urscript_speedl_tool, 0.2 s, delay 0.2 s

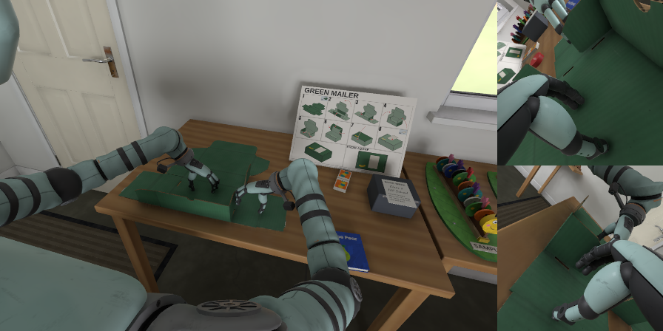R 20 533 531, -21 98 6, -93 -22 31, 58, tips 13 4 105, 18 74 105, 3 74 106. L -136 548 622, 1 100 0, -100 1 7, 56, tips 14 -4 104, 18 -72 105, 3 -74 105. Base. Camera 1323, 2 58 81, 100 -3 0

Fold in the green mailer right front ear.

speedl(in_tool([0.038, 0.090, 0.033, 0.25, 0.00, -0.02]), a=5) # right
rq_move(70) # right
set_thumb([0.000, 0.000, 0.000]) # right
set_index([0.000, 0.000, 0.000]) # right
set_middle([0.000, 0.000, 0.000]) # right
speedl(in_tool([0.000, 0.000, 0.000, 0.00, 0.00, 0.00]), a=5) # left
rq_move(77) # left
set_thumb([0.000, 0.000, 0.000]) # left
set_index([0.000, 0.000, 0.000]) # left
set_middle([0.000, 0.000, 0.000]) # left
set_base([0.000, 0.000, 0.00])
